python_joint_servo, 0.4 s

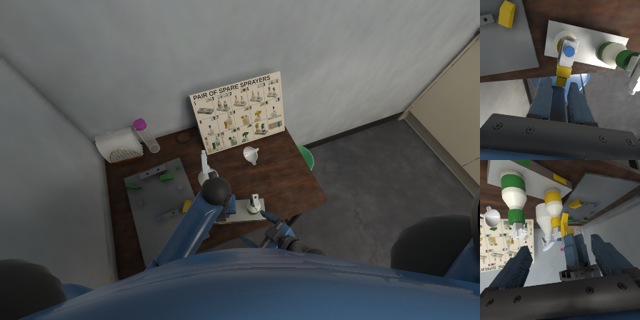R joints -24 -50 124 42 -26 -51, 249 -69 236, 59 58 -56, -70 71 0, 94. L joints -39 -10 114 -1 -104 -142, 312 34 205, 1 0 -100, -1 -100 0, 26. Torso joints 843. Base. Camera 94 -6 990, 47 -5 -88, -10 -100 0
right.servo_j([-0.415, -0.870, 2.161, 0.738, -0.454, -0.894])
right.gripper.move(0.094)
left.servo_j([-0.672, -0.167, 1.994, -0.009, -1.820, -2.487])
left.gripper.move(0.026)
torso.move(0.843)
base.move(0.000, 0.000, 0.000)

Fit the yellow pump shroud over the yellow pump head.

right.servo_j([-0.421, -0.871, 2.161, 0.730, -0.451, -0.883])
left.servo_j([-0.591, -0.181, 2.075, 0.014, -1.868, -2.126])
left.gripper.move(0.035)
